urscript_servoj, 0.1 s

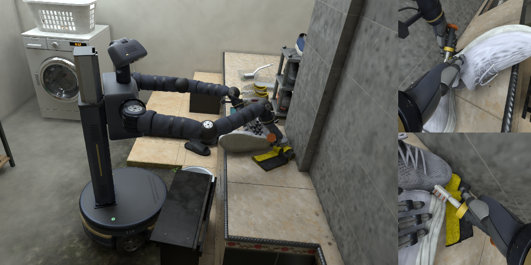R joints 86 29 -67 47 50 -88 33, 712 -354 737, -26 -9 -96, 89 -40 -20, 0, tips 65 96 78, 21 42 88, 5 38 83, -11 38 77, -29 41 68. L joints 86 -8 -78 36 102 -54 -30, 658 -169 722, 0 -16 -99, -39 91 -15, 30, tips 55 -104 75, 27 -144 97, 5 -154 102, -18 -145 98, -40 -123 85. Torso joints 401. Base. Camera -44 -1403 1564, 29 80 -53, 95 -30 6
servoj([1.4955, 0.5095, -1.1756, 0.8222, 0.8701, -1.5322, 0.5754]) # right
rq_move(255) # right
set_thumb([0.065, 0.096, 0.078]) # right
set_index([0.021, 0.042, 0.088]) # right
set_middle([0.005, 0.038, 0.083]) # right
set_ring([-0.011, 0.038, 0.077]) # right
set_little([-0.029, 0.041, 0.068]) # right
servoj([1.4938, -0.1410, -1.3614, 0.6231, 1.7781, -0.9489, -0.5309]) # left
rq_move(176) # left
set_thumb([0.055, -0.104, 0.075]) # left
set_index([0.027, -0.144, 0.097]) # left
set_middle([0.005, -0.154, 0.102]) # left
set_ring([-0.018, -0.145, 0.098]) # left
set_little([-0.040, -0.123, 0.085]) # left
set_torso([0.401])
set_base([0.000, 0.000, 0.0000])

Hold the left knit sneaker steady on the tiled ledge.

servoj([1.5551, 0.3180, -1.1923, 0.4191, 0.8792, -1.4748, 0.3798]) # right
set_thumb([0.064, 0.095, 0.080]) # right
set_index([0.021, 0.040, 0.082]) # right
set_middle([0.005, 0.038, 0.076]) # right
set_ring([-0.011, 0.037, 0.072]) # right
set_little([-0.029, 0.042, 0.067]) # right
servoj([1.4979, -0.1712, -1.3735, 0.5703, 1.7748, -0.9827, -0.5459]) # left
rq_move(217) # left
set_thumb([0.056, -0.104, 0.075]) # left
set_index([0.026, -0.131, 0.109]) # left
set_middle([0.005, -0.153, 0.101]) # left
set_base([0.000, 0.000, -0.0004])
